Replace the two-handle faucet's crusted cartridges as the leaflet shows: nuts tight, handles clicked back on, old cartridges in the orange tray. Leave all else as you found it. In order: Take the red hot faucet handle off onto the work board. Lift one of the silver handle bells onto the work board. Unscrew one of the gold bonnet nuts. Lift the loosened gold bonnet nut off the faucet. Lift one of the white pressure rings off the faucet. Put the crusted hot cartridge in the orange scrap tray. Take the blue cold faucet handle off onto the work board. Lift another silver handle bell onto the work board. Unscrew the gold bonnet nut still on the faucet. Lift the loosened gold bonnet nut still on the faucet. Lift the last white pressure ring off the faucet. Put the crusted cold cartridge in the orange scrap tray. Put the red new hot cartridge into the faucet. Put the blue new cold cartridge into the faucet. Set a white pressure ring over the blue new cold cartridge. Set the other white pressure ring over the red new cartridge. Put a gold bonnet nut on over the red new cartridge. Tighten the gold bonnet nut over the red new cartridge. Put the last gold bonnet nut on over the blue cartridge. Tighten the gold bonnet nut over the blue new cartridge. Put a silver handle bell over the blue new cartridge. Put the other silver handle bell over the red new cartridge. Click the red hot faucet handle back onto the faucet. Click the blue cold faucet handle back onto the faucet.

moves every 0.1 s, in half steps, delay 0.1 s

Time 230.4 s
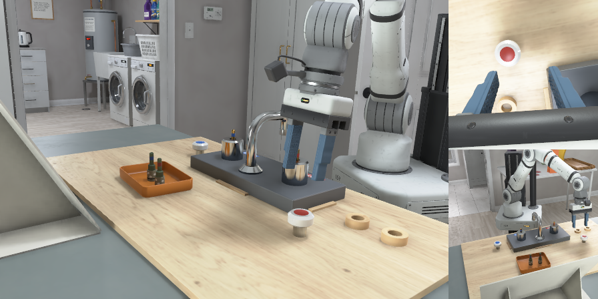C514 R531551414489599494447500585060e584464493

R499538485508490485500
R501518496504494493500
hold
hold
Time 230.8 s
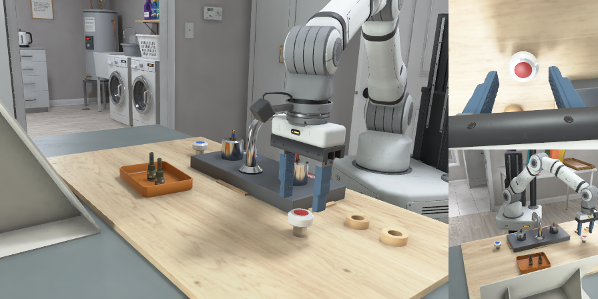C514 R531560408500600500441500580060e578474484

R500500500
R500510500
R498528500
R498540500
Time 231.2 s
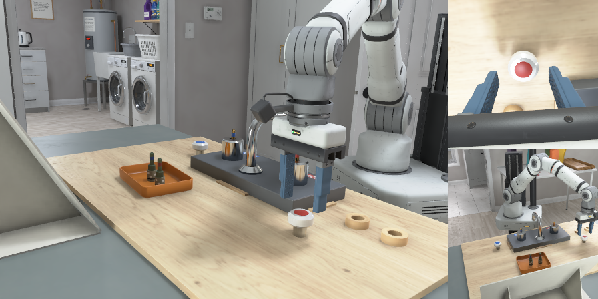C514 R531560409500600500440500580060e578474484

R498540500
R500528500
R500514500
hold
